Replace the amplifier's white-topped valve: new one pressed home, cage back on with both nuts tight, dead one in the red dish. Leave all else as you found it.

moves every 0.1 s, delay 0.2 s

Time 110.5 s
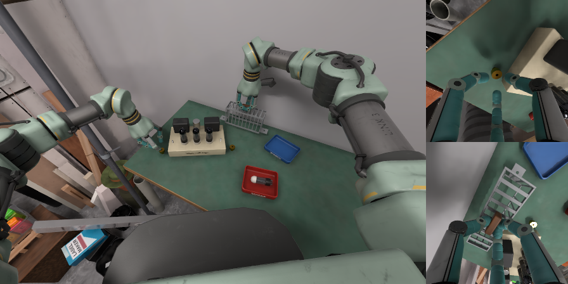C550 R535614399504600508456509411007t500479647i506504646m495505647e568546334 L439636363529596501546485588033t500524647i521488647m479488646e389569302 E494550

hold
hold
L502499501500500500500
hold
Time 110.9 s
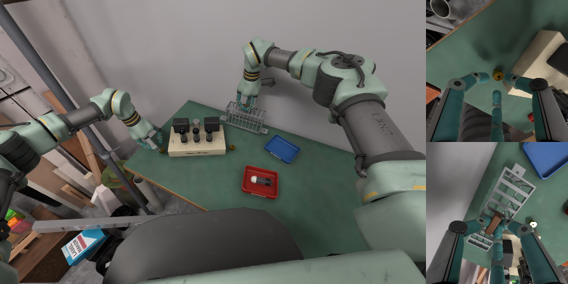C550 R535614399504600508456509411007t500479647i506504646m495505647e568546334 L438637362529596501544486589033t500524647i521488647m479488646e389570301 E494550

hold
R501492499500499500500
R500482496500497500500
R498464491500494500500
R495449487500491500500
R489441482499488500500
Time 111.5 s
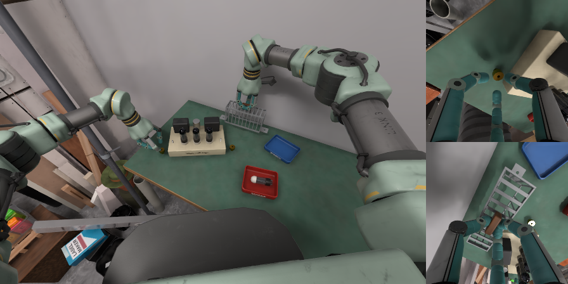C550 R535609397504600509458509410007t500479647i506504646m495505647e570543333 L438637362530595501544485589033t500524647i521488647m479488646e389570301 E494550

R483442479499487501500
R475452476499487501500
R467464474499488501500
R456478471499488500500
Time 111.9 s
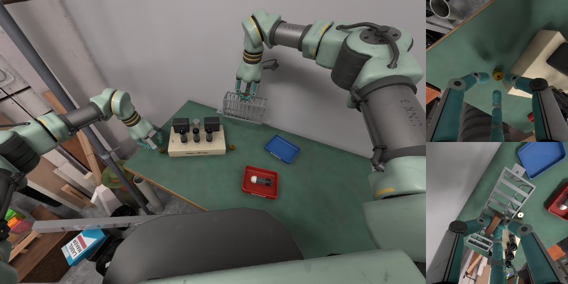C550 R531594392503600509469509405007t500479647i506504646m495505647e572534332 L438637362530595501544485589033t500524647i521488647m479488646e389570301 E494550

R446489469500487500500
R439496468500487500500
R435498469500487501500
R433499471499487501500
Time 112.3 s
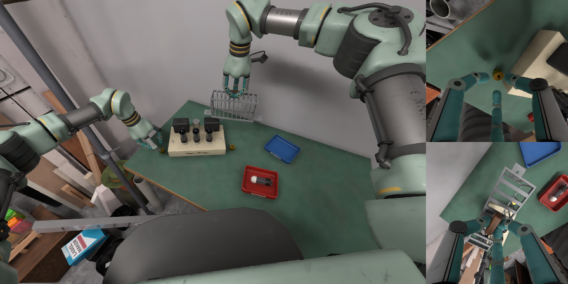C550 R516586382502600509482509402007t500479647i506504646m495505647e569527331 L438637362530595501544485589033t500524647i521488647m479488646e389570301 E494550

R433500473499487501500
R439504476499488501500
R448508481500490501500
R464517487500493501500
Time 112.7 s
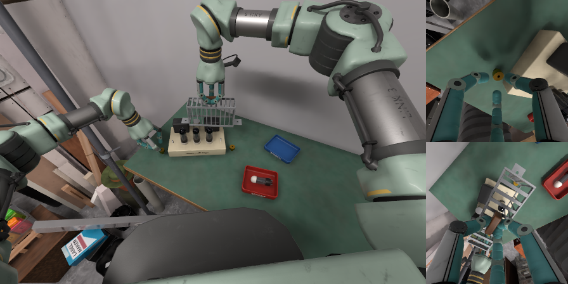C550 R494586373500600509496509400007t500479647i506504646m495505647e557526332 L438637362530595501544485589033t500524647i521488647m479488646e389570301 E494550

R478525492
R490533497
R497537499500499500500
R500534501
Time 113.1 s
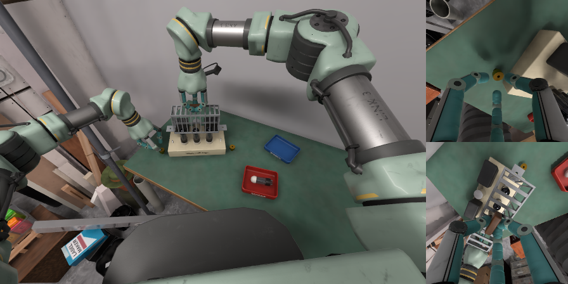C550 R482592368499600509504509400007t500479647i506504646m495505647e547528332 L438637362530595501544485589033t500524647i521488647m479488646e389570301 E494550

R501528501
R502520501
R502514501500500501500
hold
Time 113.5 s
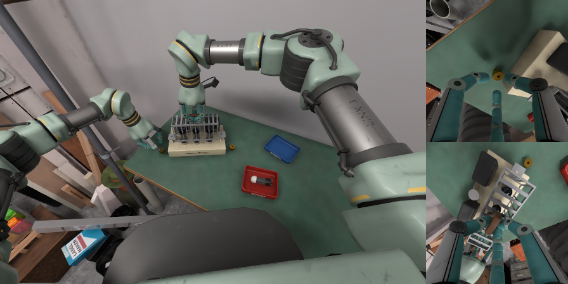C550 R481603368499600508504508400007t500479647i506504646m495505647e546535334 L438637362530595501544485589033t500524647i521488647m479488646e389570301 E494550

R502503502
hold
hold
hold
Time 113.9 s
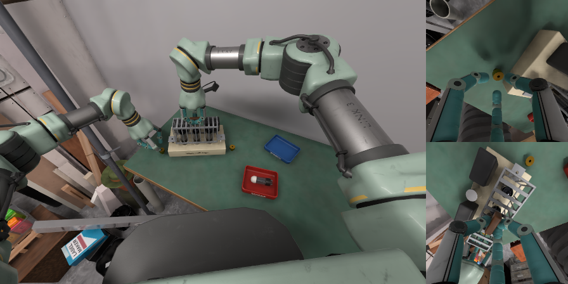C550 R481605368499600508504509400007t500479647i506504646m495505647e546538334 L438637362530595501544485589033t500524647i521488647m479488646e389570301 E494550

R501503502
R501507502
R501509502
R501509502
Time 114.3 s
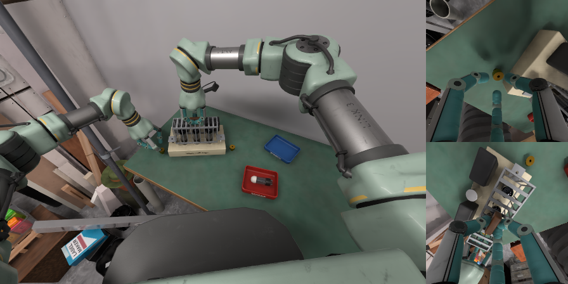C550 R481606368499600508504508400007t500479647i506504646m495505647e546538334 L438637362530595501544485589033t500524647i521488647m479488646e389570301 E494550

hold
hold
hold
hold
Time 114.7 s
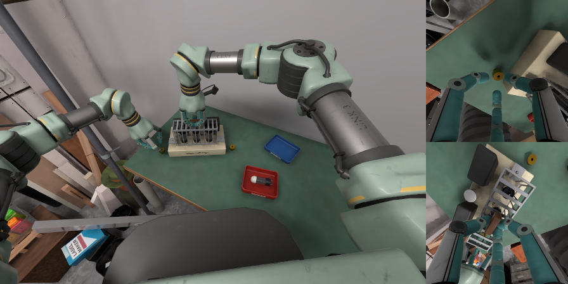C550 R481609368499600509504509400007t500479647i506504646m495505647e546540334 L438637362530595501544485589033t500524647i521488647m479488646e389570301 E494550

R502503501
R502506501 L501499501
R502508501
R502508502t500510496i490494494m510493493
R502505502t500503499i496498498m504498498
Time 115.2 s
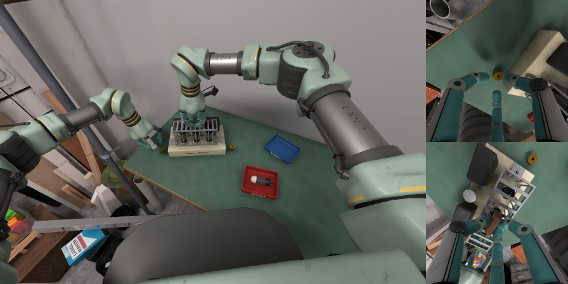C550 R481610368499600509504509400007t500479647i506504646m495505647e546540334 L438637362530595501544485589033t500524647i521488647m479488646e389570301 E494550

R502503502500500500500t500499500i501500500m499500500
Rt500498500i502501500m498501500
Rt500497500i503501500m497501500
Rt500496500i504502500m496502500
